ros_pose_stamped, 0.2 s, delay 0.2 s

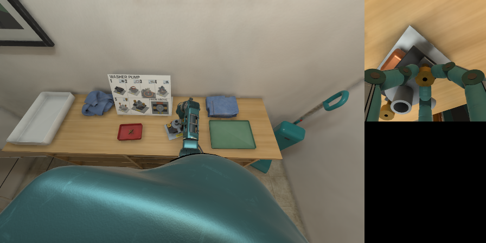R 516 208 99, 0 0 -100, -56 -83 0, 21, tips 0 -19 151, 16 9 151, -17 10 151. Base. Camera 92 28 884, 46 21 -87, 41 -91 0
pose: {position: {x: 0.5164, y: 0.2082, z: 0.0995}, orientation: {x: 0.956, y: -0.293, z: -0.002, w: 0.001}}
gripper: {position: 0.0209}
thumb: {thumb_x: 0.0000, thumb_y: -0.0190, thumb_z: 0.1510}
index: {index_x: 0.0158, index_y: 0.0091, index_z: 0.1508}
middle: {middle_x: -0.0165, middle_y: 0.0095, middle_z: 0.1512}
base: {forward: 0.0000, left: 0.0000, turn_left: 0.000}

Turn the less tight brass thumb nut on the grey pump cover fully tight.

pose: {position: {x: 0.5162, y: 0.2094, z: 0.1013}, orientation: {x: 0.938, y: -0.346, z: 0.001, w: -0.001}}
gripper: {position: 0.0059}
thumb: {thumb_x: 0.0000, thumb_y: 0.0039, thumb_z: 0.1380}
index: {index_x: -0.0119, index_y: -0.0072, index_z: 0.1309}
middle: {middle_x: 0.0125, middle_y: -0.0080, middle_z: 0.1302}
base: {forward: 0.0001, left: 0.0000, turn_left: 0.000}
